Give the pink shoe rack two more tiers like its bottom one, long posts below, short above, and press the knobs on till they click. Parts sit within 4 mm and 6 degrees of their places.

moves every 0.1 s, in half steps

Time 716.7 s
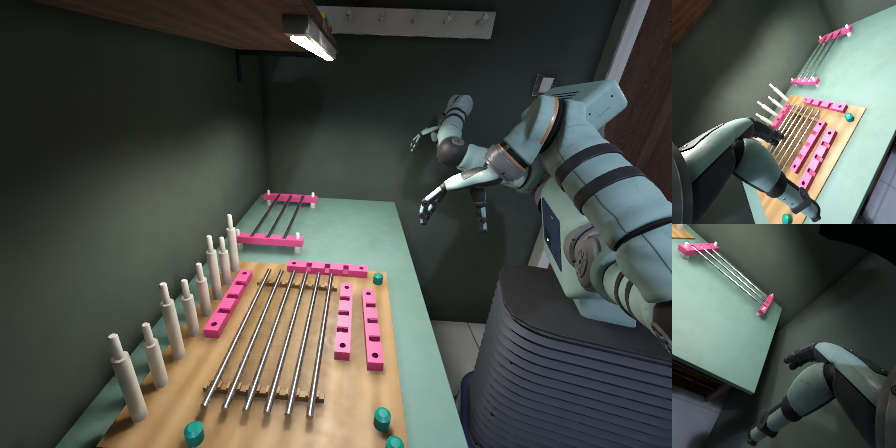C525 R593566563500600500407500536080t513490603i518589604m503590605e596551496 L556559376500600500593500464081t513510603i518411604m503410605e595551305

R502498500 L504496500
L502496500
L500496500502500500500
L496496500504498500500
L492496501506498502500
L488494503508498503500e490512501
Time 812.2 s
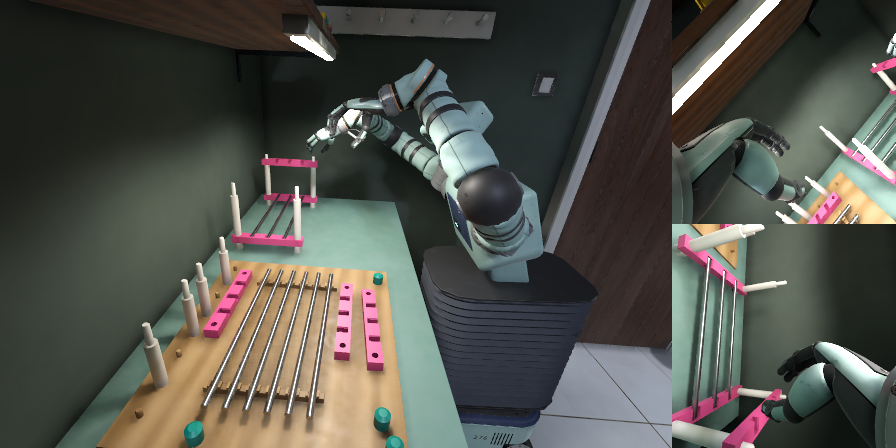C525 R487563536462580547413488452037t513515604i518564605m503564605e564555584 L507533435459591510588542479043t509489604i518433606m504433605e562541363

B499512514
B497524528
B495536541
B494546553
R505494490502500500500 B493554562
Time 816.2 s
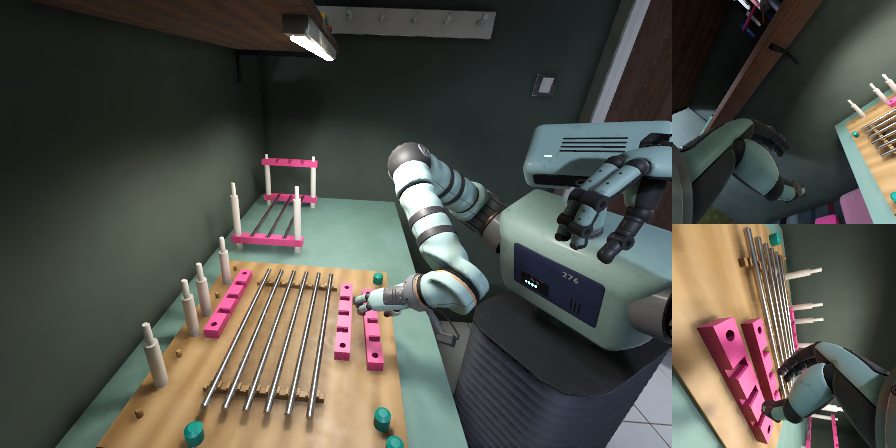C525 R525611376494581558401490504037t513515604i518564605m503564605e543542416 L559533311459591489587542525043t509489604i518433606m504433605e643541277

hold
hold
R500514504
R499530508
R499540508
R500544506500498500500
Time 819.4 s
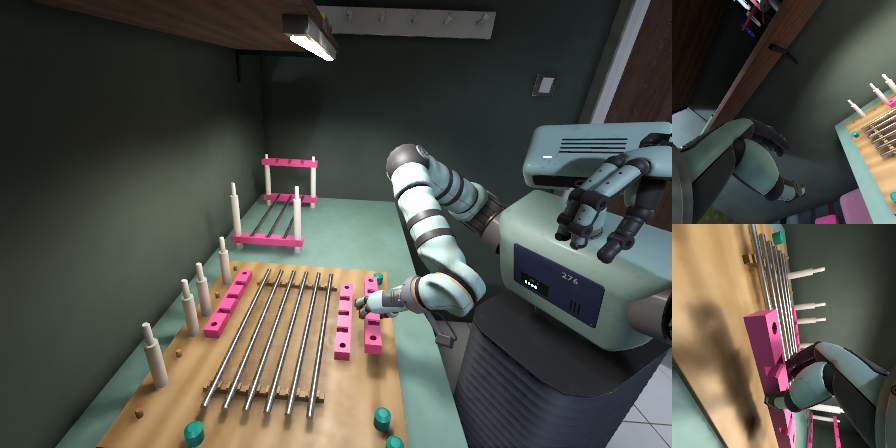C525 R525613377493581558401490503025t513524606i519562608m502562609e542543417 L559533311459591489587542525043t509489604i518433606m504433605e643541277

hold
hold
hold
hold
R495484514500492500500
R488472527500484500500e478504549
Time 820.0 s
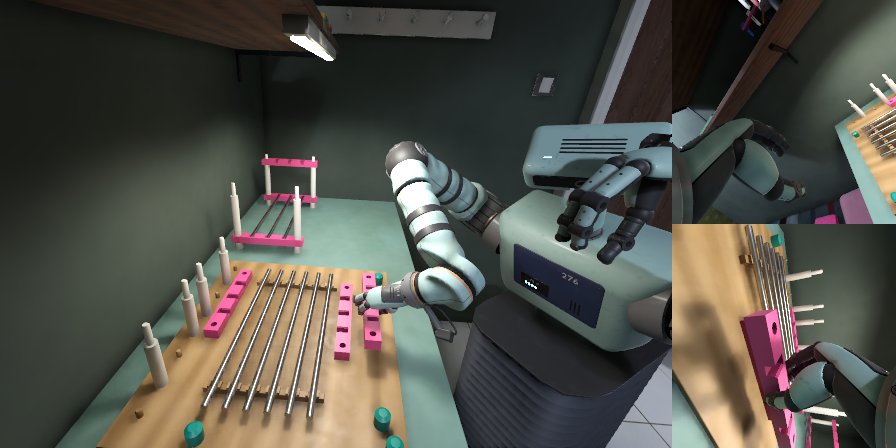C525 R524610379491581558401490498025t513524606i519562608m502562609e542542419 L559533311459591489587542525043t509489604i518433606m504433605e642541277

R487468535500478500500
R485468537500472500500
R485466535500466500500
R487466535502466500500
R487468535502466500500
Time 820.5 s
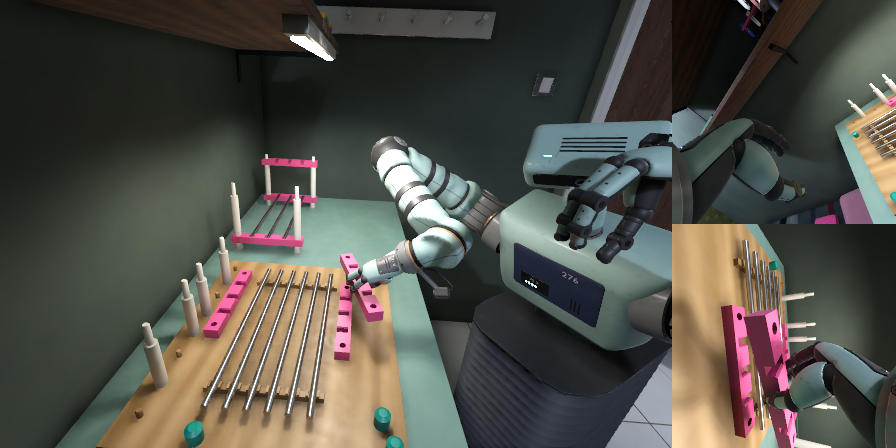C525 R519602388474581552405490469025t513524606i519562608m502562609e536543439 L559533312459591489587542525043t509489604i518433606m504433605e643541277

R488468533500464502500
R488470533500464502500
R488470533502464500500
R486468533502464498500
R485466535500466500500
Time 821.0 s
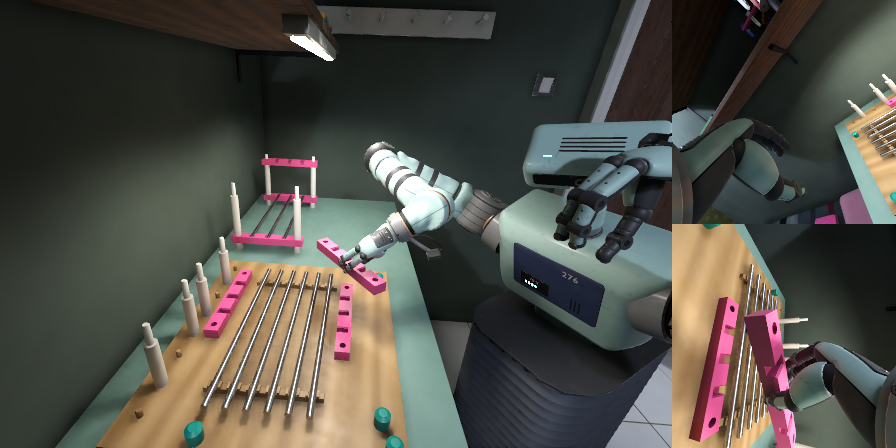C525 R514594397458581541422490438025t513524606i519562608m502562609e535551464 L559533312459591489587542525043t509489604i518433606m504433605e643541277

R485466537500468500500
R487466535502470500500
R488468531502476502500
R488474527500482502500
R495482516
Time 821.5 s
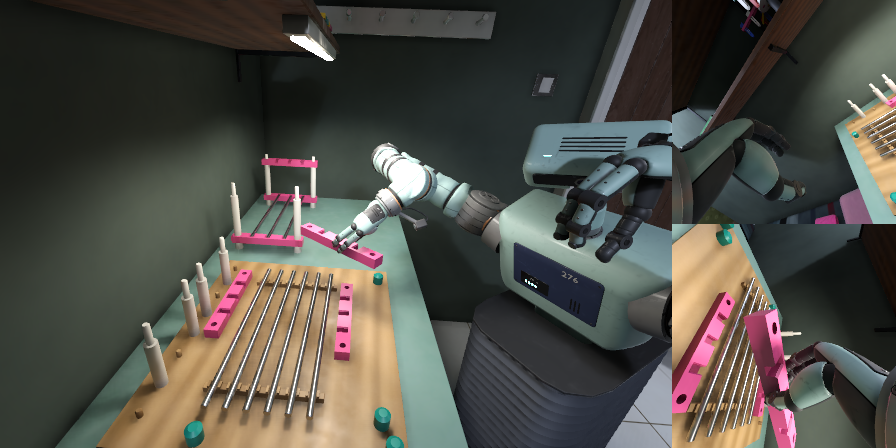C525 R510586405449581530438489422025t513524606i519562608m502562609e542556483 L559533312459591489587542525043t509489604i518433606m504433605e643541277

hold
hold
R502498500
B500500499
B501498490
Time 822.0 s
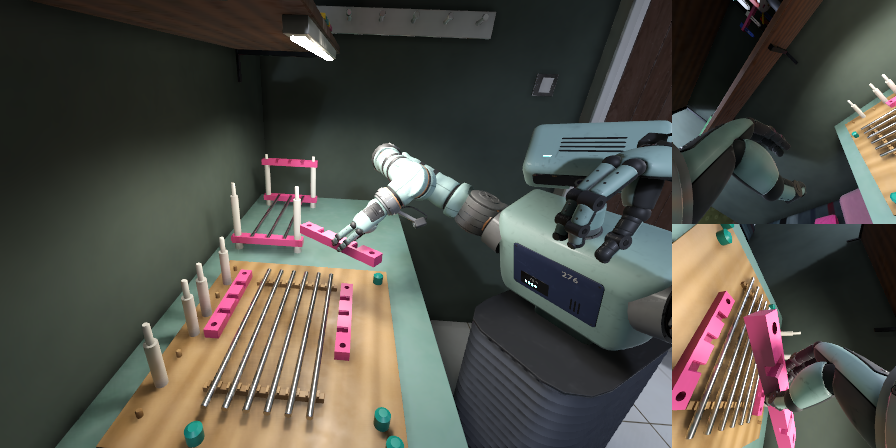C525 R510586405449581530438489422025t513524606i519562608m502562609e543556484 L559533312459591489587542525043t509489604i518433606m504433605e642541277

R502496500 B503495473
B504493457
B505491446
B505490443
B505491447
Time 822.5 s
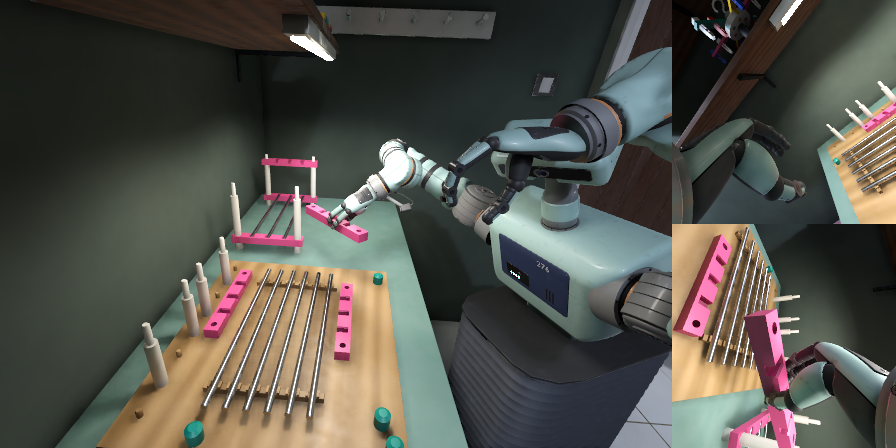C525 R507586436455581539425490435025t513524606i519562608m502562609e553556506 L538533336458591497590542508043t509489604i518433606m504433605e617541284

B504494459
B502496476
hold
hold
hold
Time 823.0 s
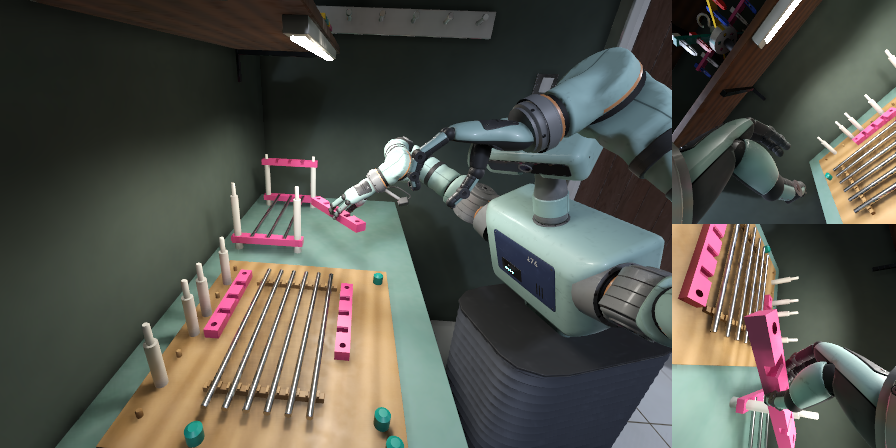C525 R508586446458581542421489440025t513524606i519562608m502562609e560556515 L533533344458591499591542502043t509489604i518433606m504433605e606541290

hold
hold
hold
hold
hold
R497482514500496500500
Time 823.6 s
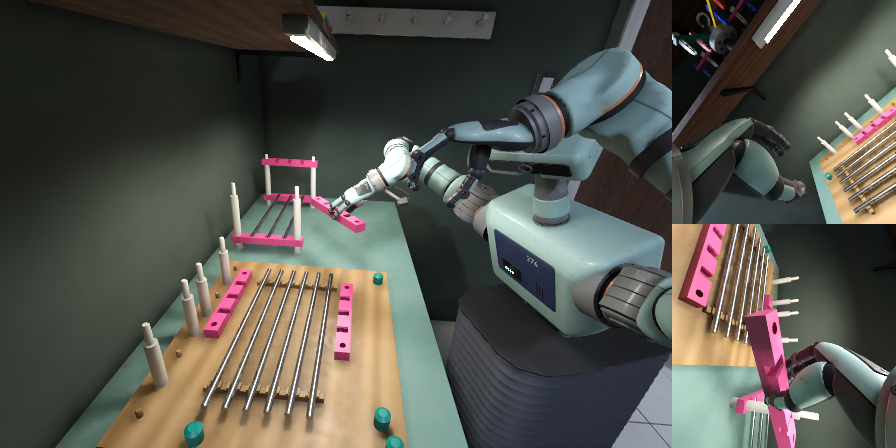C525 R508586446458581542421489440025t513524606i519562608m502562609e560556515 L533533344458591499591542502043t509489604i518433606m504433605e606541290

R492464527500490500500
R495446540500482500500
R495432546500476500500
R479430543500470502500
R457434535502466502500
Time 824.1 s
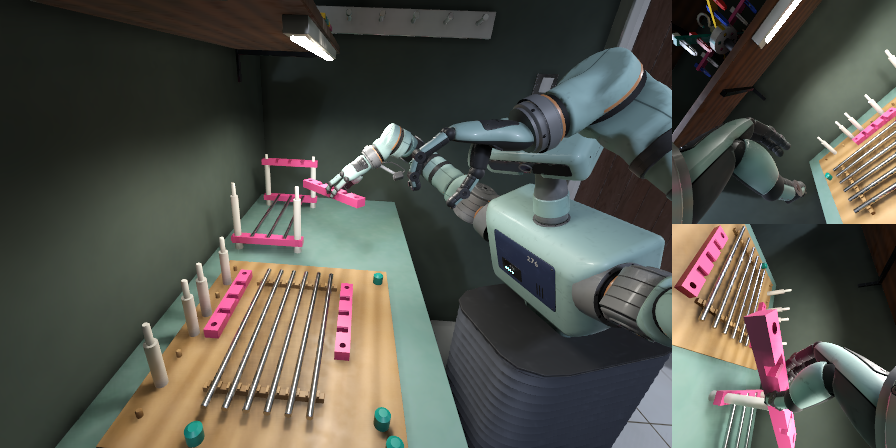C525 R504572456451581532434489426025t513524606i519562608m502562609e571556524 L533533344458591499591542502043t509489604i518433606m504433605e606541290

R440446528502464500500
R432456521502464500500
R430464519502466502500
R430470519500466504500
R428480519502464502500
